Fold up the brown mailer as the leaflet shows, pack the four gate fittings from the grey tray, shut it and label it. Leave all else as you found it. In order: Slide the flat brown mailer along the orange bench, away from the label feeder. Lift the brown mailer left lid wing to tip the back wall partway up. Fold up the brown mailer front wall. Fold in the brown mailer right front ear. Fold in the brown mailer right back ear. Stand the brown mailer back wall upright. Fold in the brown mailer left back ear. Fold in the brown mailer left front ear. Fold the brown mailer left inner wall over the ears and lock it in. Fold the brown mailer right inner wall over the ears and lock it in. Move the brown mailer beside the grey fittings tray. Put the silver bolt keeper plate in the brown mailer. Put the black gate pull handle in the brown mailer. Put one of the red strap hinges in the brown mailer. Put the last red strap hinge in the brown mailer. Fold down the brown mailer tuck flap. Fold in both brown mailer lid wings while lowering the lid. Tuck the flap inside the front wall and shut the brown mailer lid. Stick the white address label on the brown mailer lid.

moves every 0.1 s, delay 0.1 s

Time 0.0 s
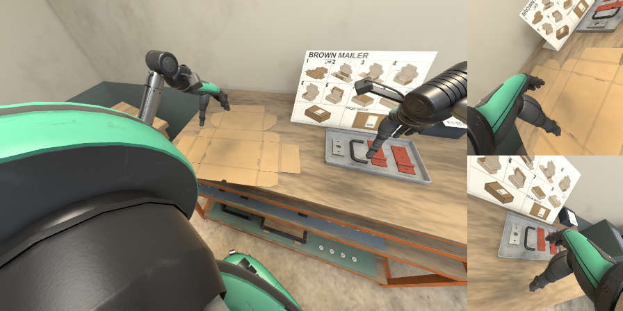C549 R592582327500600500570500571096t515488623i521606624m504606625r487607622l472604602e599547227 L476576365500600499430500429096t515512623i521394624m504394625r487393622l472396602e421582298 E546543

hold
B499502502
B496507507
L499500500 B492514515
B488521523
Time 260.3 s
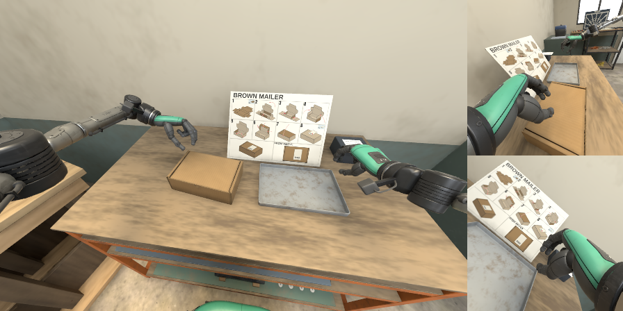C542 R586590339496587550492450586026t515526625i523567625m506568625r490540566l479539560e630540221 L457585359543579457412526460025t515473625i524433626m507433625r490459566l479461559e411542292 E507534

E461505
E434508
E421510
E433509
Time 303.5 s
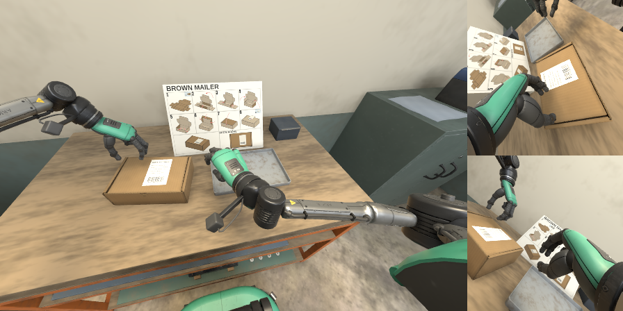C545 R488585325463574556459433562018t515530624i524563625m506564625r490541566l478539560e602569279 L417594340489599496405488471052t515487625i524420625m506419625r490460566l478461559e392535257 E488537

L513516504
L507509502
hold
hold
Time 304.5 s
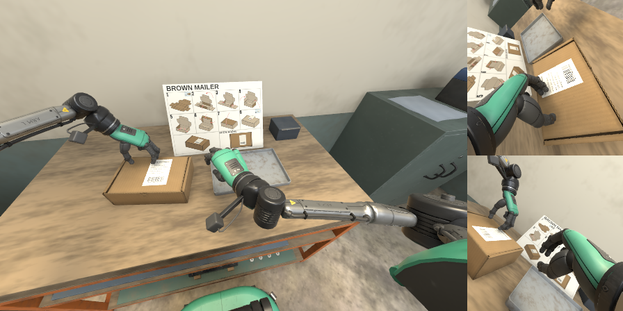C545 R488585325463574556459433562018t515530624i524563625m506564625r490541566l478539560e602569279 L422601342488599496405487472052t515487625i524420625m506419625r490460566l478461559e394537259 E488537

L499508499
L499507494
L499506488
L500505482499500501500m501498501
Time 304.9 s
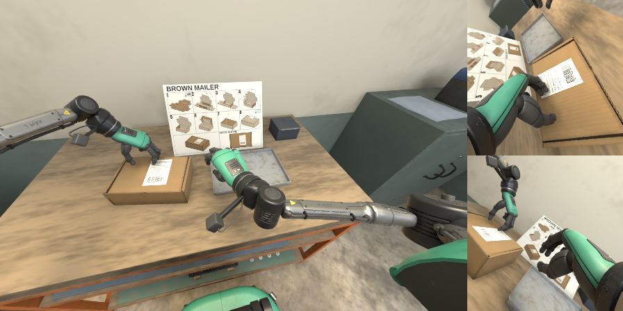C545 R488585325463574556459433562018t515530624i524563625m506564625r490541566l478539560e602569280 L422602342489599497405489472051t515487625i523421625m506421625r490460566l478461559e394538259 E488537

L500505477i500498501
L501504475m501497501
L501504475i501498501
L501504476
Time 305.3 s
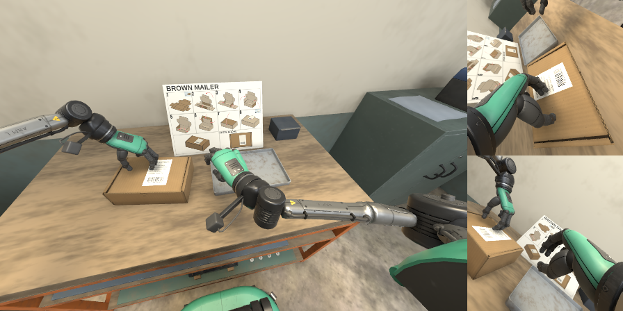C545 R488585325463574556459433562018t515530624i524563625m506564625r490541566l478539560e602569279 L423602335489599498405489472052t515487625i523420625m506420625r490460566l478461559e388537252 E488537

L501504476
L502504476
L502504476i501500500
L501503483
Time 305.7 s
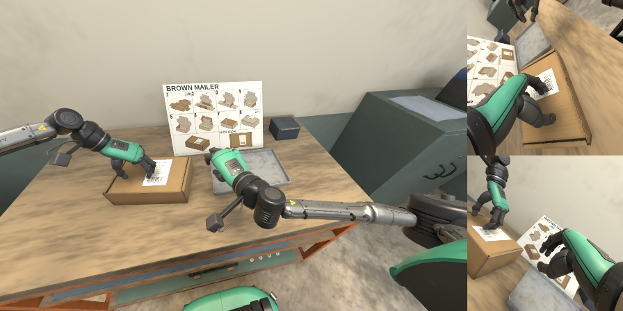C545 R488585325463574556459433562018t515530624i524563625m506564625r490541566l478539560e602569279 L424602326489599497405488472053t515487625i523419626m506419625r490460566l478461559e384537244 E488537

L500503491
Lm500500501
hold
hold
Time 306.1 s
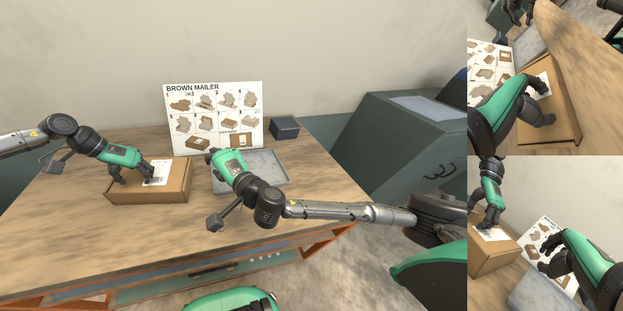C545 R488585325463574556459433562018t515530624i524563625m506564625r490541566l478539560e602569279 L424602322488599497405488472052t515487625i524419626m506419625r490460566l478461559e382536241 E488537

L499490499
L497477499499499500500
L486466502498496496500
L472466503496493492500m500501499
L453466506494488487500i499500500
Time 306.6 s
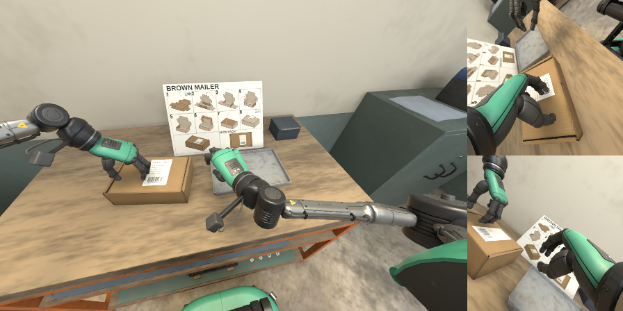C545 R488585325463574556459433562018t515530624i524563625m506564625r490541566l478539560e602569279 L423595322490599496405489470053t515487625i524419626m506419626r490460566l478461559e382534240 E488537

L441468508493485483500
L434469509492483481500
L438471508492484481500
L461480505495490488500
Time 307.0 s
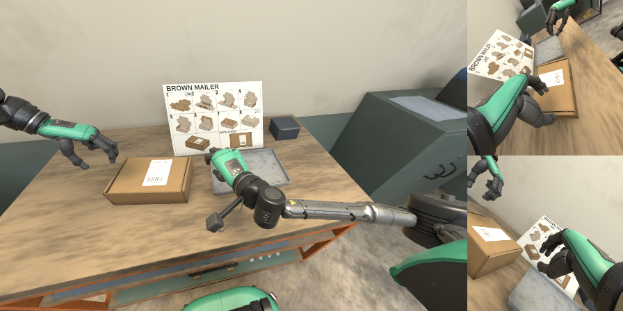C545 R488585325463574556459433562018t515530624i524563625m506564625r490541566l478539560e602569279 L402581324514598488412506453052t515487625i523419626m506420625r490460566l478461559e381534239 E488537

L485492502
hold
hold
hold
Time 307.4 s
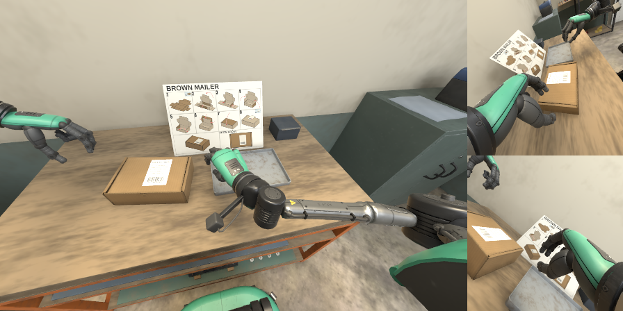C545 R488585325463574556459433562018t515530624i524563625m506564625r490541566l478539560e602569279 L392576325526596485418514445052t515487625i523419626m506420625r490460566l478461559e383534243 E488537

hold
hold
hold
hold
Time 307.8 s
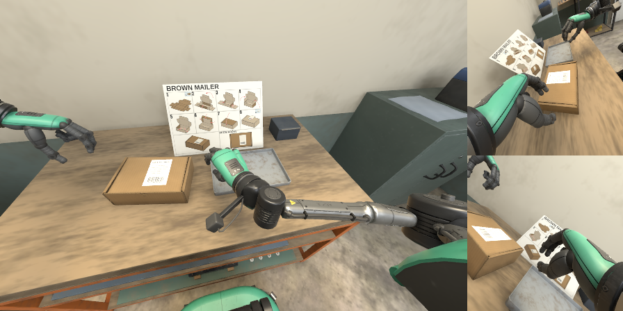C545 R488585325463574556459433562018t515530624i524563625m506564625r490541566l478539560e602569279 L392576325525596485418513445052t515487625i523419626m506420625r490460566l478461559e383534243 E488537

hold
hold
hold
hold
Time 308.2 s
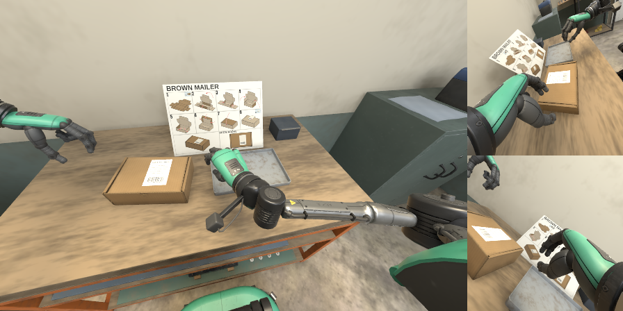C545 R488585325463574556459433562018t515530624i524563625m506564625r490541566l478539560e602569279 L392576325525596485417513445052t515487625i523419626m506420625r490460566l478461559e383534243 E488537

done
